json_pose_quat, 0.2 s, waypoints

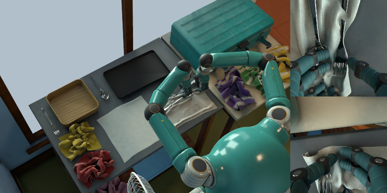R 534 -160 797, -2 1 -100, -100 2 2, 4, tips 0 -11 146, 12 10 146, -12 10 147. L 559 -70 807, 0 -13 -99, 100 -1 1, 28, tips 0 23 146, 12 -23 147, -12 -22 147. Base. Camera -211 707 2466, 43 -29 -85, -53 -85 2
{"right": {"position": [0.534, -0.160, 0.797], "rotation": [0.003, 0.700, -0.714, -0.009], "gripper": 0.004, "thumb": [0.000, -0.011, 0.146], "index": [0.012, 0.010, 0.146], "middle": [-0.012, 0.010, 0.147]}, "left": {"position": [0.559, -0.070, 0.807], "rotation": [0.049, 0.711, 0.700, -0.045], "gripper": 0.028, "thumb": [0.000, 0.023, 0.146], "index": [0.012, -0.023, 0.147], "middle": [-0.012, -0.022, 0.147]}, "base": [0.000, 0.000, 0.000]}

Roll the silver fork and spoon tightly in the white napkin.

{"right": {"position": [0.534, -0.160, 0.795], "rotation": [0.004, 0.700, -0.714, -0.010], "gripper": 0.005, "thumb": [0.000, -0.013, 0.146]}, "left": {"position": [0.560, -0.070, 0.807], "gripper": 0.020, "thumb": [0.000, 0.018, 0.146], "index": [0.012, -0.018, 0.147], "middle": [-0.012, -0.017, 0.147]}}
